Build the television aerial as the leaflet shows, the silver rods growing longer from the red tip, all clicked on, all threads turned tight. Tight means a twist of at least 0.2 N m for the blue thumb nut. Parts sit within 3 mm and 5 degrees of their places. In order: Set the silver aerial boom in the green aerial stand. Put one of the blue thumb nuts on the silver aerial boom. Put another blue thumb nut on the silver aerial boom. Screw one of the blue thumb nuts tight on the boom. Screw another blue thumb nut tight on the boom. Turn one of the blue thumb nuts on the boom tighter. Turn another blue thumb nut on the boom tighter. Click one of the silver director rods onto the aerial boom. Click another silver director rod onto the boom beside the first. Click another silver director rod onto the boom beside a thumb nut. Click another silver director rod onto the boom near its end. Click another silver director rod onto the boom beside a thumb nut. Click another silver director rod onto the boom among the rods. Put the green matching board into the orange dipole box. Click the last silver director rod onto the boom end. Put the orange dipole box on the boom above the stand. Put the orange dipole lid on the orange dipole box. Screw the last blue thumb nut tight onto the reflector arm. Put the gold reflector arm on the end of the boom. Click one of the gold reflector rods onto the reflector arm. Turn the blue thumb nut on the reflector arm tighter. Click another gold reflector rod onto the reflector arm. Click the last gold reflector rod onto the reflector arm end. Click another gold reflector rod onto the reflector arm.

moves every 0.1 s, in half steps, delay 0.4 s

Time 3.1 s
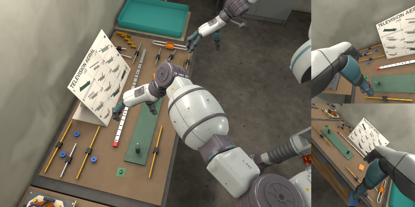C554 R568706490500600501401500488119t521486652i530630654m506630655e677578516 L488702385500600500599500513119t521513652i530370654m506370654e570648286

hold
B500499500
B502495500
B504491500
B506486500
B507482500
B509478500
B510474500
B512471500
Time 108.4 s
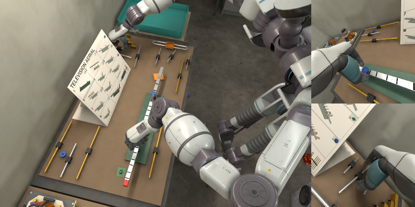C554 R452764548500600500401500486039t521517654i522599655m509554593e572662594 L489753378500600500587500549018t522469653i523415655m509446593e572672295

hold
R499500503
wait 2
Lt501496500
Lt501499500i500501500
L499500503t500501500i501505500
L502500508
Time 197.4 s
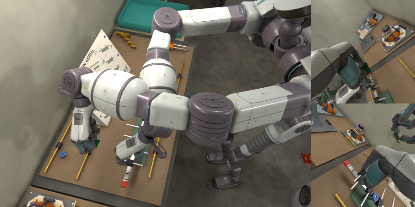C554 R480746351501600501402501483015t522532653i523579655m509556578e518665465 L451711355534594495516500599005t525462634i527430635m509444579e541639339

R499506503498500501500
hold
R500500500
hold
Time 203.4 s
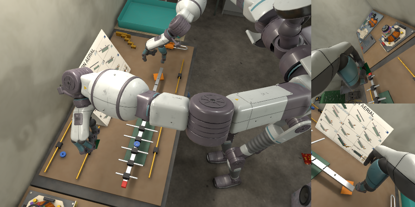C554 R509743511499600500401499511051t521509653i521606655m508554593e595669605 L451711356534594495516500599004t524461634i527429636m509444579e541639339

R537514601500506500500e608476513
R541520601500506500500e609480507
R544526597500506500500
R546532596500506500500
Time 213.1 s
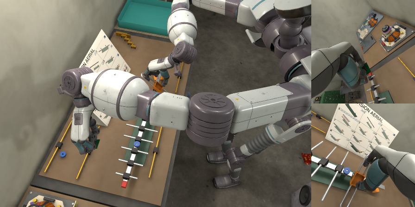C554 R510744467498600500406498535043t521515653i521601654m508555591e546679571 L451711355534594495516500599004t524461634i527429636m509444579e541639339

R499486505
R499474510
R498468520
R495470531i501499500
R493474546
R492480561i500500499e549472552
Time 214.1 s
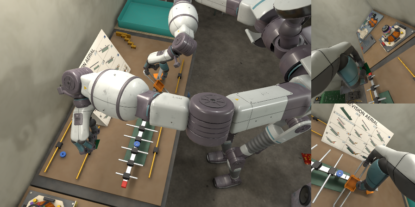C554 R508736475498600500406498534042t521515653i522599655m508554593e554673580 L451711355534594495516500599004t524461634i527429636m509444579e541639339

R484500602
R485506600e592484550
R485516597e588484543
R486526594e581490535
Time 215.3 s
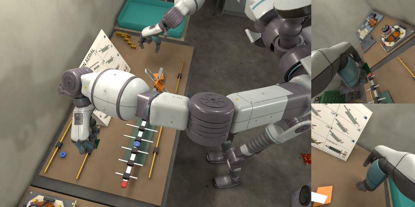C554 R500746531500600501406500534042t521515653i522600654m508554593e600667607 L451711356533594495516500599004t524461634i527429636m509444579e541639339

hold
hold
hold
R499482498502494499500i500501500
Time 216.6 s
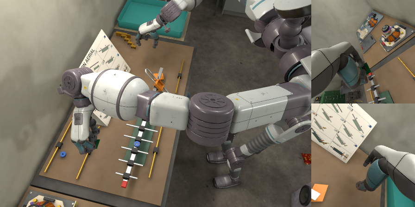C554 R496733529501600506401500510042t521515653i522601654m508554593e600665607 L451711356534594495516500599004t524461634i527429636m509444579e541639339

R478460432505466501500e445492477
R485486420505466501500e445500477
R499498412507466503500
R517500411507466503500
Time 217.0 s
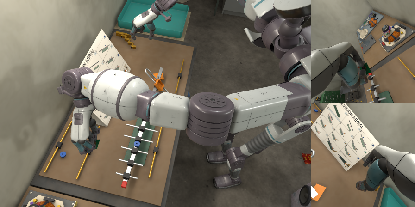C554 R489716521498599511402500483042t521515653i522601654m508554593e592662604 L451711356534594495516500599004t524461634i527429636m509444579e541639339

R535498414505466504500
R547496419505464504500
R555510428505464504500e483498491
R557528436505464504500e487502494
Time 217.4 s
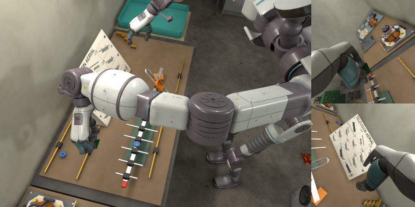C554 R487713504493599516409500458042t521515653i522601654m508554593e580662599 L451711356534594495516500599004t524461634i527429636m509444579e541639339

R555546444505464504500e490512494
R552560451505464504500e493518497
R549568457503464505500
R548574462503464505500
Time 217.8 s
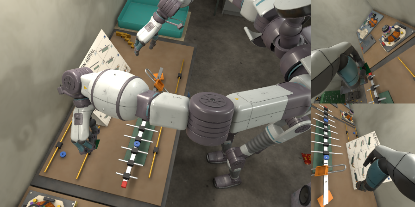C554 R497714487485597517424500435042t521515653i522601654m508554593e575663596 L451711355534594495516500599004t524461634i527429636m509444579e541639339

R545572466501466506500
R538564470500470504500
R532554476500474504500
R524546481502480503500
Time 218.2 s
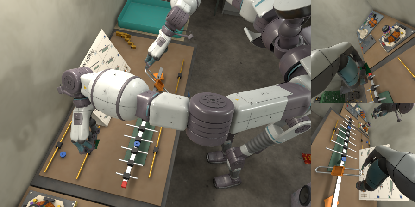C554 R508727476477596516444500417042t521515653i522601654m508554593e574667595 L451711355533594495516500599004t524461634i527429636m509444579e541639339

R514536489501488502500
R505528497e497500499
R500516500e498496501
hold
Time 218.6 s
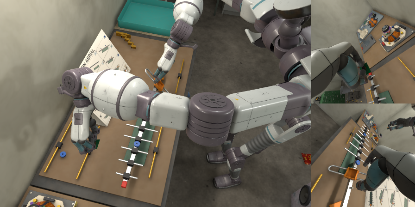C554 R515740470470595512463500407042t521515653i522601654m508554593e573672595 L451711356534594495516500599004t524461634i527429636m509444579e541639339

hold
hold
R499514503490498503500t500504500i500496500
R498530504484496507500t500505500i500495500
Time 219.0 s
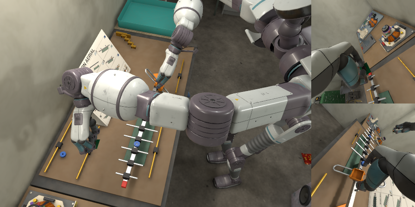C554 R516745469469594511466500406042t521515653i522601654m508554593e573673594 L451711356534594495516500599004t524461634i527429636m509444579e541639339

R500534504490496506500t500505500i500495500
R501526502t500504500i500495500
R500520500t500504500i500496500
R499514498i500496500
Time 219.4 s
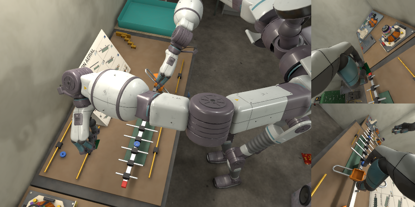C554 R516748469466594505468494406038t521518653i522598654m508554593e576674596 L451711355534594495516500599004t524461634i527429636m509444579e541639339

R499506498t500503500i500496500
Rt500503500i500496500
R501500502t500504500i500496500
Rt500504500i500496500
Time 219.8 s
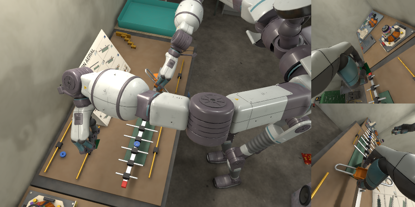C554 R516753469465594504469492405031t521523653i522593654m508554593e577676596 L451711355534594495516500599004t524461634i527429636m509444579e541639339

Rt500504500i500496500
Rt500499500i500499500
Rt501515497i502485497m500500498
Rt503531491i505471491m500499496
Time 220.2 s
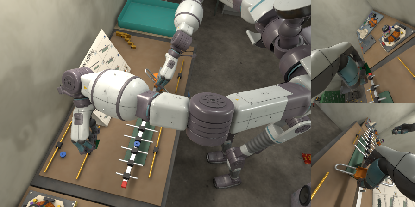C554 R516753469465594504469492405025t521526653i522589655m508554593e577676596 L451711356534594495516500599004t524461634i527429636m509444579e541639339

Rt504542485i507461485
Rt504540486m500500496
R500498500t505541486i507460485m500500496
R500488500m500500496
R500478500499500498500m500500496
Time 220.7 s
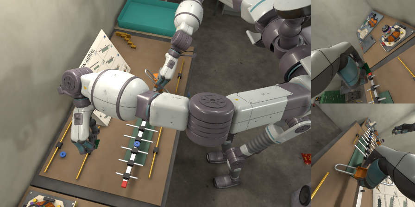C554 R516753469465594504469492405021t521529653i523586654m509554590e577676596 L451711356534594495516500599004t524461634i527429636m509444579e541639339

R496470500498498492500
R491468501494496482500m500500496
R486472499494496474500
R483480499495496468500m500501497
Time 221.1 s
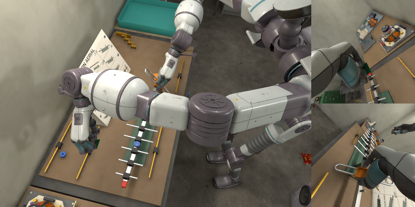C554 R516750469466594503469492405021t521529653i522586654m509554585e577676597 L451711356534594495516500599004t524461634i527429636m509444579e541639339

R482486497493496465500
R482492497493496465500
R482496497493496465500m500501499e466494478
R484500496495496464500
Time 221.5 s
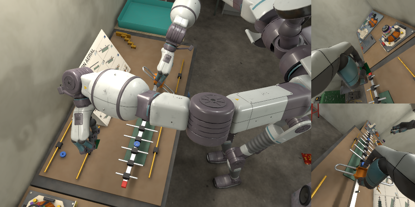C554 R514745469483598499470493405021t521529653i522586654m509554581e575671596 L451711356533594495516500599004t524461634i527429636m509444579e541639339

R485504498496496465500
R485508498494496466500
R484508496494496466500
R484510496497498467500
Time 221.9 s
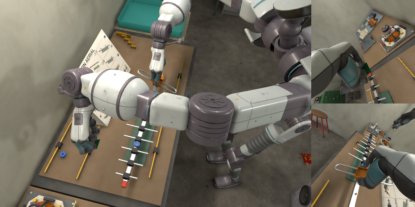C554 R512744468509599493472496404022t521529653i522586654m509556579e568670591 L451711356533594495516500599004t524461634i527429636m509444579e541639339

R486510497496498470500
R489512497495498475500e475516478
R495510499496498486500e485506486
R500508500
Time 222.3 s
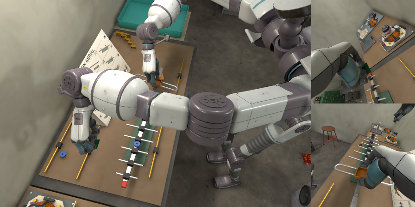C554 R509745467534594490474499403022t521529653i522586654m509556579e560674586 L451711356533594495516500599004t524461634i527429636m509444579e541639339

hold
R501502502502502499500
hold
R497500499500500500500
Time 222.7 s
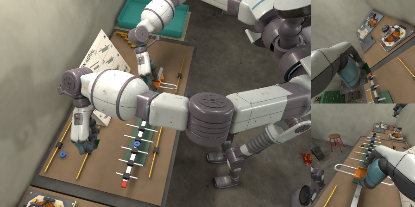C554 R508747466545589488475499403022t521529653i522586654m509556579e557676582 L451711355533594495516500599004t524461634i527429636m509444579e541639339

R499500498
hold
R503504501498502504500
R503506501498504508500
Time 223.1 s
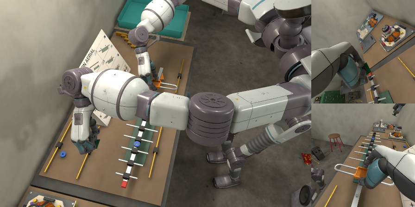C554 R508747467545588488475500403022t521529653i522586654m509556579e557676582 L451711356534594495516500599004t524461634i527429636m509444579e541639339

R503508501
R502508499
R500510500
R499510498
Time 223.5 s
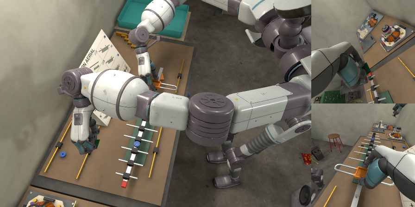C554 R508748466543590487474498404022t521529653i522586654m509556579e558676583 L451711355534594495516500599004t524461634i527429636m509444579e541639339

R500510500
R500508500
R500508500
R502506499
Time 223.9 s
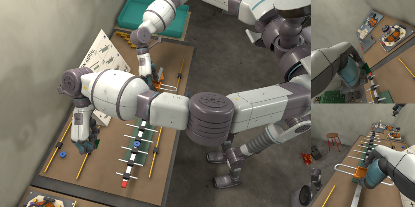C554 R508750466542590486473498404022t521529653i522586654m509556579e558677583 L451711355534594495516500599004t524461634i527429636m509444579e541639339

R500504500
hold
hold
R500508500
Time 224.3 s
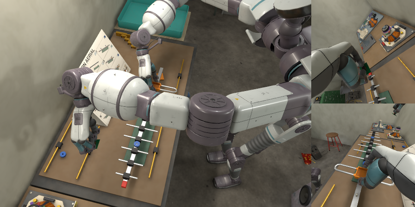C554 R508752466542590487473498404022t521529653i522586654m509556579e558678583 L451711356533594495516500599004t524461634i527429636m509444579e541639339

R500514500
R502520499
R502524499
R503528501
R503532501
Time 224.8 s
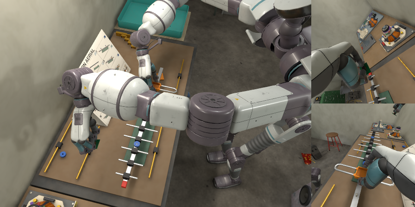C554 R508752466542590487473498404022t522529653i522586654m509556579e558678583 L451711356533594495516500599004t524461634i527429636m509444579e541639339

hold
hold
R503514501t502532490i505470490e502498503 L505504516
R502498503t500511498i501489498e504490507 L514506536
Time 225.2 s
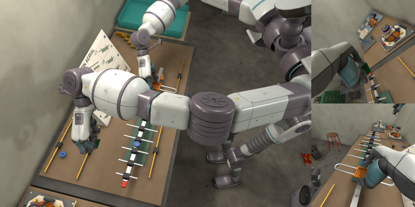C554 R508752466542590486473498404022t523529653i523585654m509556579e558679583 L452711356533594495516500599004t524461634i527429636m509444579e541639339

R502496503t500499500i500499500 L528506558502502499500e500474512
R501494502i500499500 L539506577e499464522
R498480504t501499500i500500499 L548508592500502500500e495466531
R494464506 L550522596e493476535
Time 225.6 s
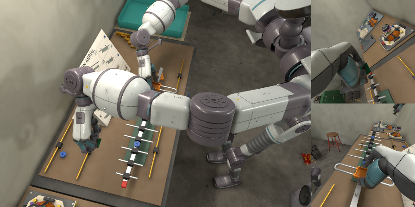C554 R508752467542590487474498404022t522528653i522586654m509556579e558678583 L453712359533594495516500599004t524461634i527429636m509444579e541639339

R493452516500508504500t501498500i500501500 L544522595e488484539
R500458531502516508500t499494500i499507501m500499504 L544532595501502497500
R510466559505522513500t499491500i499510501m500500507 L543530596
R521482583506528515500t499491500i500510500m500500507 L544532595
